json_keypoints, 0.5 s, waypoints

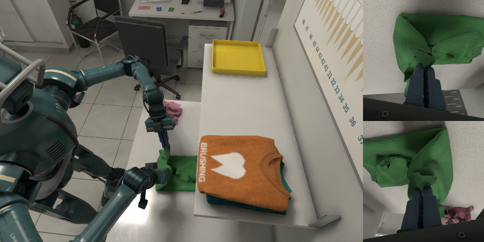R 495 -79 1041, 22 50 -84, -97 1 -25, 3. L 496 50 1041, 22 -49 -85, 97 -1 25, 4. Base. Camera 593 -430 1813, -4 62 -78, 100 6 0
{"right": {"points": [468.4, -139.6, 1141.7, 506.4, -79.6, 1044.3, 484.0, -79.4, 1038.5]}, "left": {"points": [470.6, 108.6, 1142.6, 507.8, 50.0, 1044.0, 485.1, 50.3, 1038.0]}, "base": [0.0, 0.0, 0.000]}

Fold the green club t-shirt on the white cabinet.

{"right": {"points": [497.5, -139.0, 1134.2, 538.9, -79.5, 1038.0, 518.8, -79.3, 1031.7]}, "left": {"points": [499.6, 109.0, 1135.1, 542.1, 50.5, 1038.5, 518.5, 50.9, 1031.1]}, "base": [0.2, 0.0, 0.000]}
